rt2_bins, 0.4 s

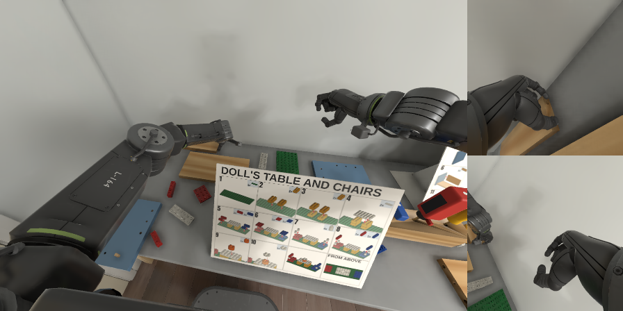R 562 -181 1075, 43 25 -87, 75 43 50, 11, tips 15 23 90, 14 56 92, 5 37 62, -8 34 56, -18 33 50. L 711 147 781, 2 28 -96, -100 -3 -3, 20, tips 13 -14 105, 18 -64 105, 5 -29 64, -8 -28 57, -17 -29 51. Base. Camera 134 8 1344, 68 8 -73, 12 -99 0

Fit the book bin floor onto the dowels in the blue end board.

0 128 128 128 128 128 128 220 128 128 128 128 128 128 128 128 128 128 128 128 128 128 128 128 131 127 128 128 128 195 128 128 128 128 128 128 128 128 128 128 128 128 128 128 128 128 128 128
